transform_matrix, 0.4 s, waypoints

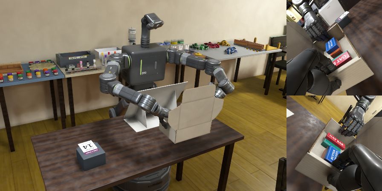R 589 -166 182, 0 20 -98, 2 98 20, 5, tips 15 36 124, 21 56 126, 5 57 125, -12 58 122, -28 60 109. L 588 70 182, 0 -21 -98, -2 98 -21, 5, tips 15 -36 124, 21 -55 125, 4 -56 126, -12 -58 122, -27 -60 109. Base. Camera 1580 -879 885, -80 45 -40, 48 88 3
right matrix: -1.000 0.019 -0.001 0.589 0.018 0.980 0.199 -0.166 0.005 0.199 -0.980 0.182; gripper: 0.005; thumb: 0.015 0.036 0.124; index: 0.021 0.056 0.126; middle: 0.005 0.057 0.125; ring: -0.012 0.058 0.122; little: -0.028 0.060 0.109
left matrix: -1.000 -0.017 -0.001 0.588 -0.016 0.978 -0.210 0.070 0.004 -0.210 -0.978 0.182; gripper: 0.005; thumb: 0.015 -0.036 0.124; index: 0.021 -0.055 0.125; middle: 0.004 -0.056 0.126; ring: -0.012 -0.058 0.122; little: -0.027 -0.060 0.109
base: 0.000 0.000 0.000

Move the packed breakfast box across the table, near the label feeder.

right matrix: -1.000 0.018 0.003 0.587 0.018 0.978 0.205 -0.168 0.000 0.205 -0.979 0.183; gripper: 0.000; thumb: 0.016 0.050 0.119; index: 0.021 0.047 0.122; middle: 0.004 0.054 0.123; ring: -0.012 0.056 0.121; little: -0.028 0.058 0.109
left matrix: -1.000 -0.019 0.001 0.587 -0.019 0.978 -0.209 0.068 0.003 -0.209 -0.978 0.183; gripper: 0.000; thumb: 0.017 -0.051 0.119; index: 0.020 -0.046 0.122; middle: 0.004 -0.050 0.124; ring: -0.012 -0.055 0.121; little: -0.027 -0.059 0.108
base: -0.026 -0.045 0.002
